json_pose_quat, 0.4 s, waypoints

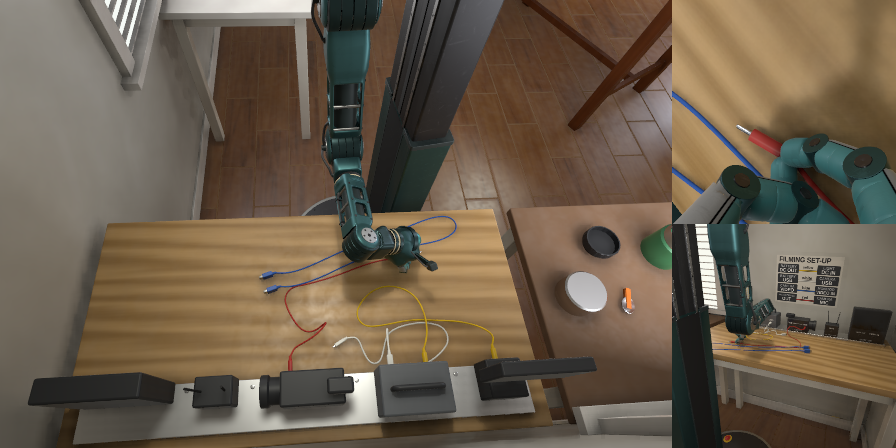R -46 306 15, -37 -5 -93, 92 11 -37, 13, tips 0 29 106, 6 3 149, -8 4 149. Base. Camera 255 649 967, -12 -44 -89, -98 20 3
{"arm": {"position": [-0.046, 0.306, 0.015], "rotation": [0.125, -0.651, -0.735, 0.144], "gripper": 0.013, "thumb": [0.000, 0.029, 0.106], "index": [0.006, 0.003, 0.149], "middle": [-0.008, 0.004, 0.149]}, "base": [0.000, 0.000, 0.000]}

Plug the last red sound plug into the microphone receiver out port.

{"arm": {"position": [-0.003, 0.317, 0.055], "rotation": [0.132, -0.715, -0.673, 0.134], "index": [-0.008, -0.004, 0.140], "middle": [0.006, -0.004, 0.139]}}
